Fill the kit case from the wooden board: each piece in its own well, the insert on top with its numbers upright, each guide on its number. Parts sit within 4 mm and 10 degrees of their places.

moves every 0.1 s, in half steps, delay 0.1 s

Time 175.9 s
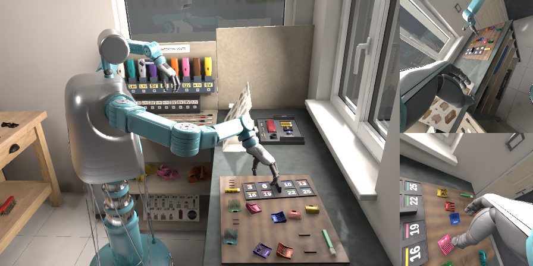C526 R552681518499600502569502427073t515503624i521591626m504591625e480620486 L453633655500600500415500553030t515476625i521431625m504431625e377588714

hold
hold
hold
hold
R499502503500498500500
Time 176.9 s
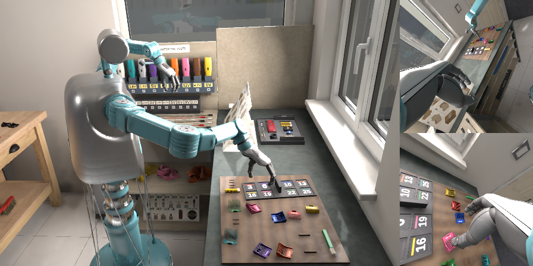C526 R546688525502600498584497446073t515503624i521591626m504591625e479622485 L453633654500600500415500553030t515476625i521431625m504431625e377588713

R400570595501430504500e490514491
R400558583505440507500e493508492
R419536559506456506500
R453518530503476503500
R484506508
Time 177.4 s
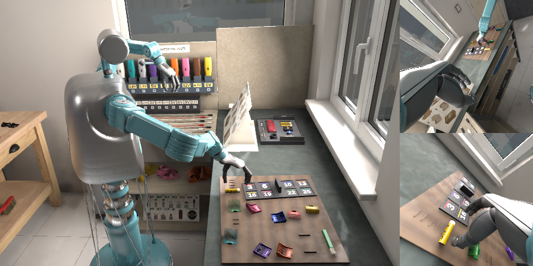C526 R524702546501600499600499495073t515503624i521591626m504591625e477625483 L453633654500600500415500553030t515476625i521431625m504431625e377588713

R499502503
hold
hold
R500514500503502501500
R503528501
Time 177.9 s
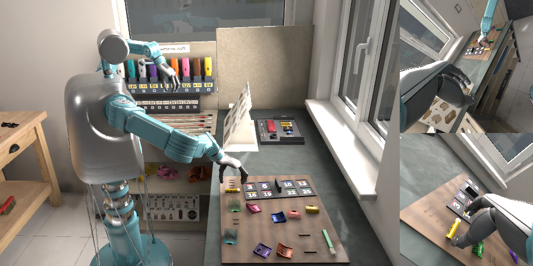C526 R523703546500600500600500496073t515503624i521591626m504591625e477625483 L453632654500600500415500553030t515476625i521431625m504431625e377588713

R503536501
R501538502
R500536500
R500530500
R500518500
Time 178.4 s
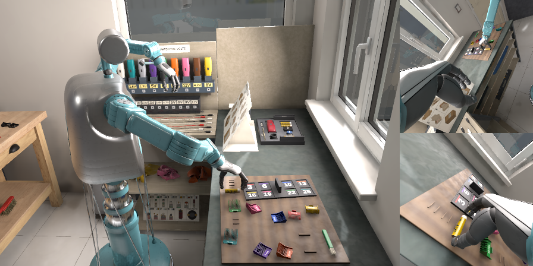C526 R523711546500600500600500495073t515503624i521591626m504591625e479629485 L453633654500600500415500553030t515476625i521431625m504431625e377588713

hold
hold
Rt500503500i500499500m500497500
Rt500505500i500496500m500495500
Rm500495500
Rt500505500i500496500m500495500
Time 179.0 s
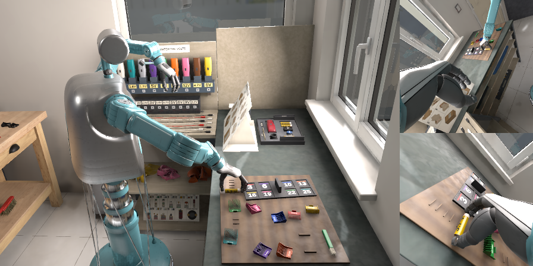C526 R523714546500600501600500495067t515506624i521588626m504587625e479630486 L453633654500600500415500553030t515476625i521431625m504431625e377588713

Rt500504500i500496500m500495500
Rt500499500i500496500m501500500
Ri500496500m500501500
Rt500505500i500499500m500498500
Rt501512500i500497500m500496500
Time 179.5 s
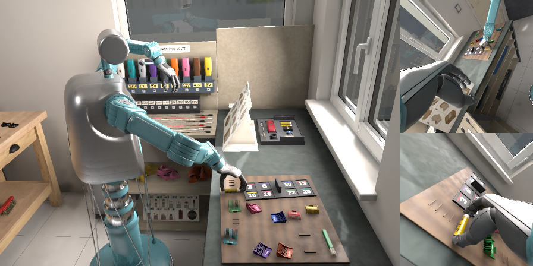C526 R523714546500600501600500495064t515506624i521584626m504586625e479630486 L453633654500600500415500553030t515476625i521431625m504431625e377588713

Rt501516499i500494499m500495499
hold
Ri500492500m500494499
hold
Ri499491500m500493499
